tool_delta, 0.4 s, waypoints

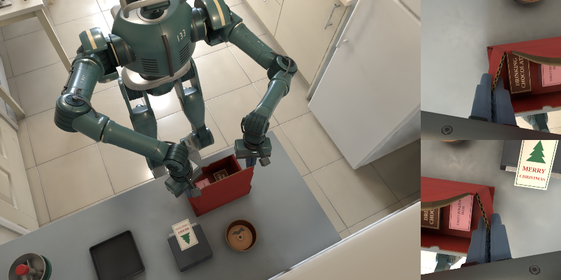R -49 1043 354, 15 98 -15, -69 -1 -72, 3. L 153 1043 451, 2 98 -21, -100 0 -8, 2. Base. Camera 1217, 2 88 47, 100 -2 0

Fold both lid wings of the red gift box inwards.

R502488500493500533502 L502512500507500468502 B500500500
